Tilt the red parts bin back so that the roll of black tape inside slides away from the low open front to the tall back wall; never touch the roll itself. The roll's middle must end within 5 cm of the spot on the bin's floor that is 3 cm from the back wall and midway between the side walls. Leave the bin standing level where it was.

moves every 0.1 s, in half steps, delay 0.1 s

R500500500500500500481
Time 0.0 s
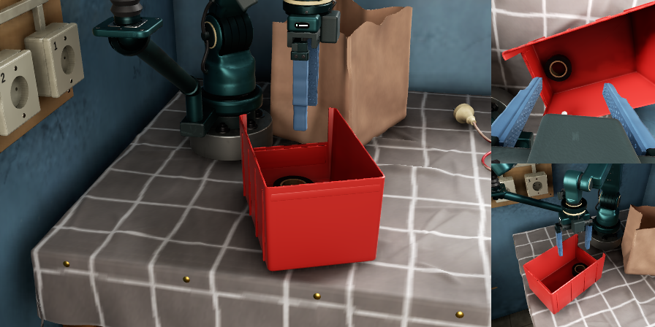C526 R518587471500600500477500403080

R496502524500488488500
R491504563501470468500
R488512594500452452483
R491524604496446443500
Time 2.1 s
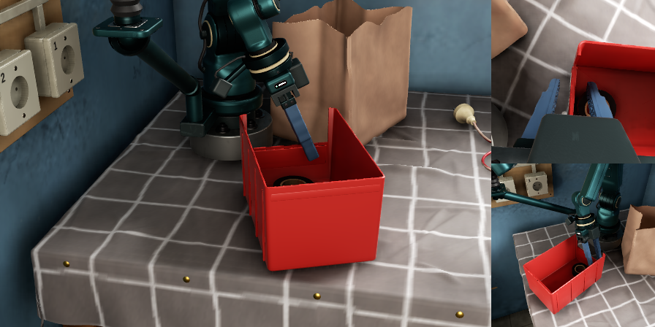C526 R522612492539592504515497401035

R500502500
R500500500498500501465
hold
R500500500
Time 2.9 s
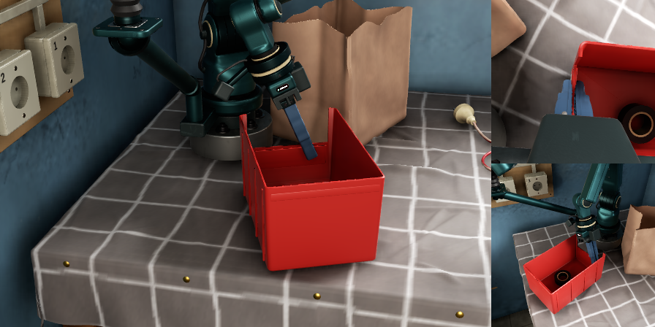C526 R522613492538592503515497401002

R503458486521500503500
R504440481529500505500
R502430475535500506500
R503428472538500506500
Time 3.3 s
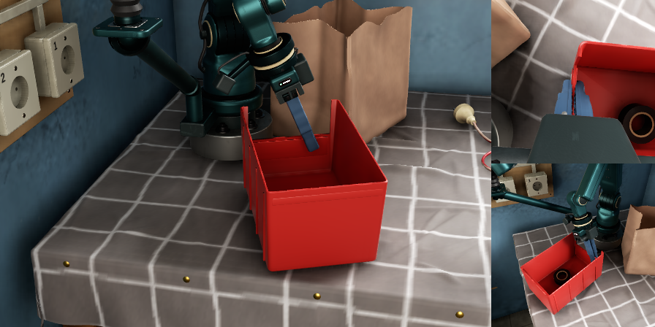C526 R523607491537592513515508401002

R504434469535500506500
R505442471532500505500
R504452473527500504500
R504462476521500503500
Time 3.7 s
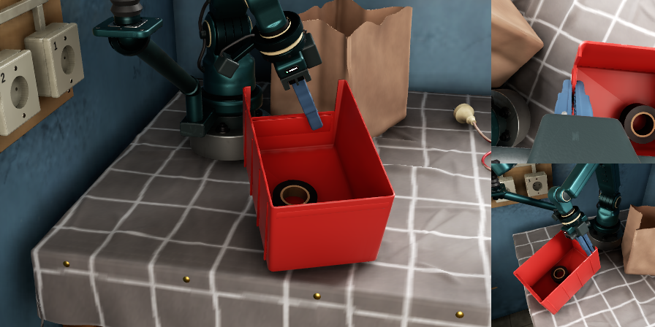C526 R523594485533588534515531406002

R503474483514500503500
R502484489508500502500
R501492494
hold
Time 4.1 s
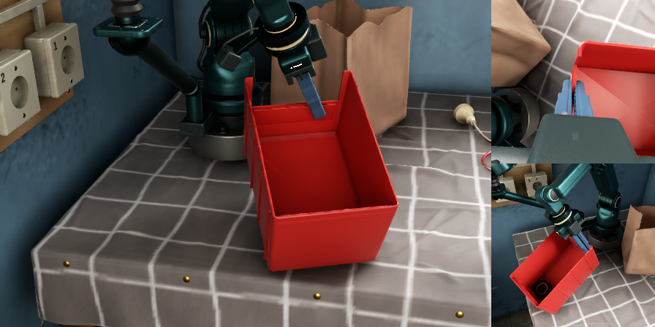C526 R524590482532585542514539409002

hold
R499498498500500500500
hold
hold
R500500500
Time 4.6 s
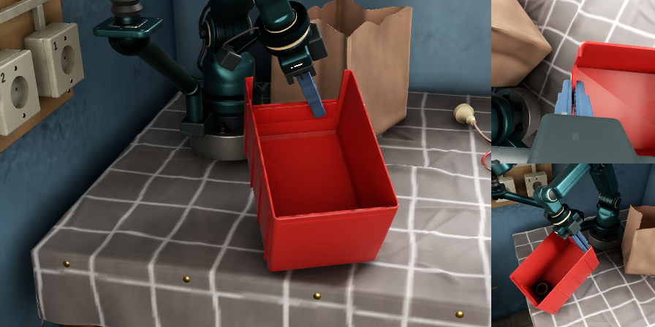C526 R524590482532585542514540409002

R501506504496500498500
R499518513489500498500
R498536523479500497500
R496556534468500495500
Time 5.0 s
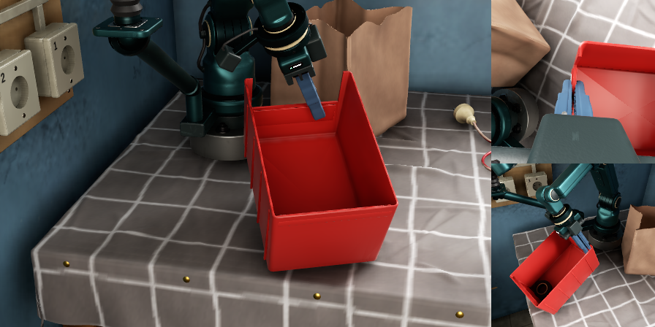C526 R524592484533587537514535407002

R494570538461500492500
R492576539460500493500
R493574533462500494500
R493566526466500496500
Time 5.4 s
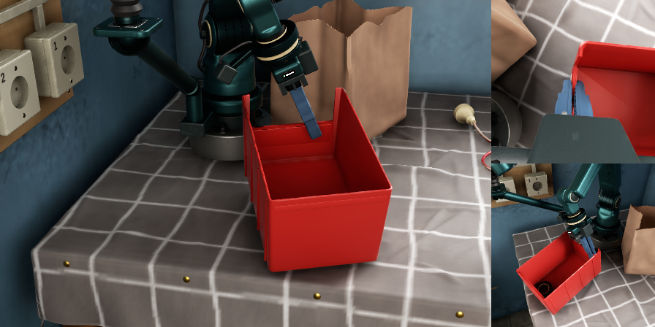C526 R523603489536591519515514402002

R495552518473500496500
R495536511482500498500
R496522505490500499500
hold
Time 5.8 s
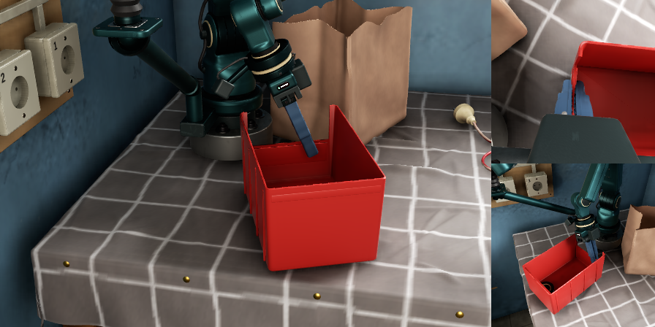C526 R522612492538592505515499401002

hold
hold
hold
R500500500500500500540
R500500500500500500540
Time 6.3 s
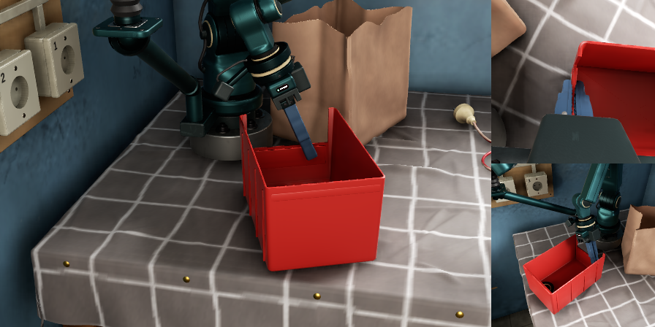C526 R522613492538592504515498401014

R500500500500500500530
hold
R497490499
R490474499
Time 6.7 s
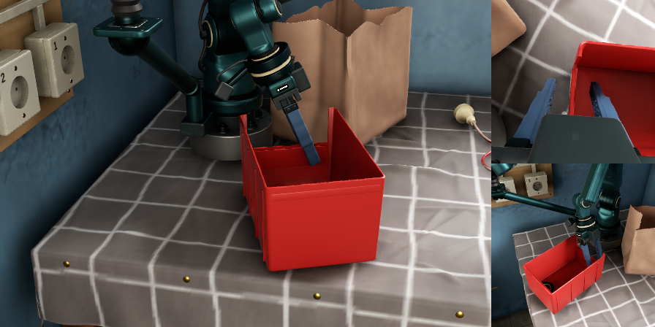C526 R522612492538592504516498401044

R483450499
R473426499
R467410500
R464400500
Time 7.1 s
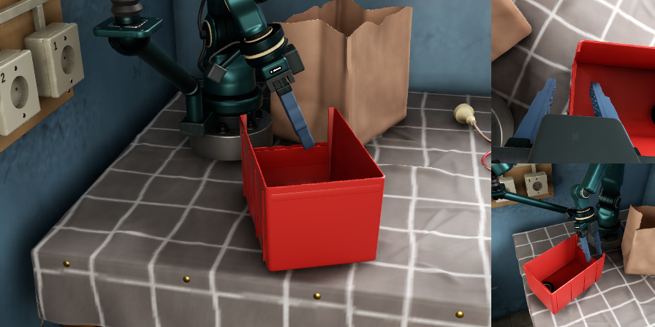C526 R518602492538592503515497401044

R468408502
R473426503
R483452504
R492474503
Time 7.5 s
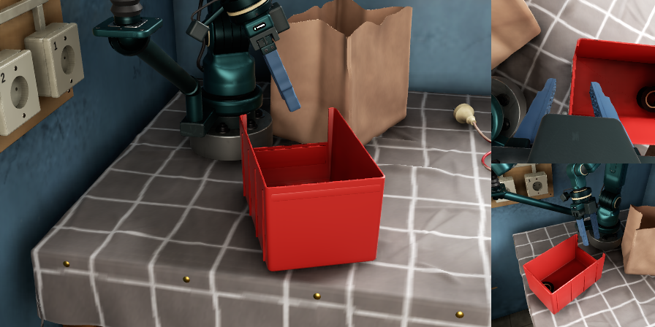C526 R514588493538592503515497401044

hold
hold
hold
hold
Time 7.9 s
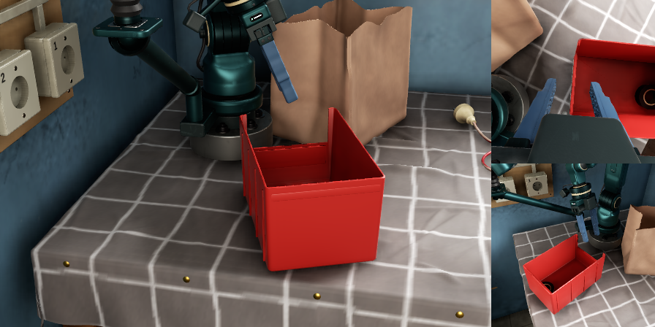C526 R513587493538592504515498401044

hold
hold
hold
hold
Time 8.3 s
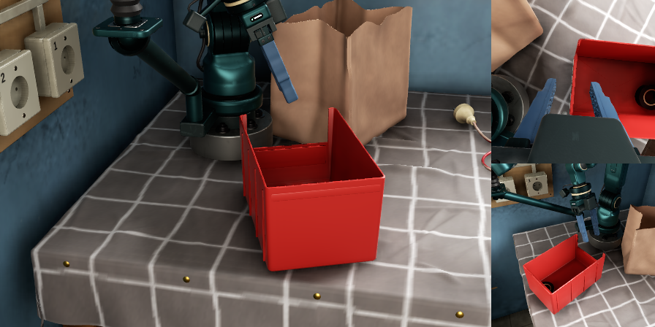C526 R513587493538592504515498401044

hold
hold
hold
hold
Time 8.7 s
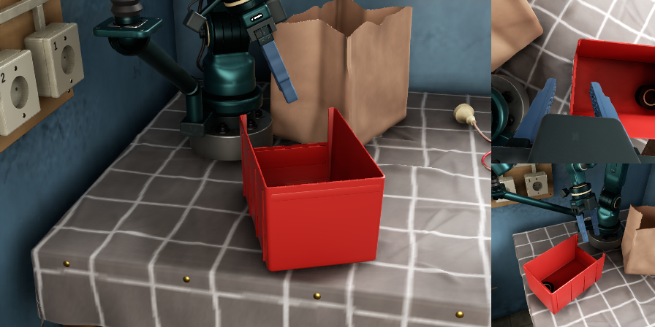C526 R513587493538592504515498401044

done
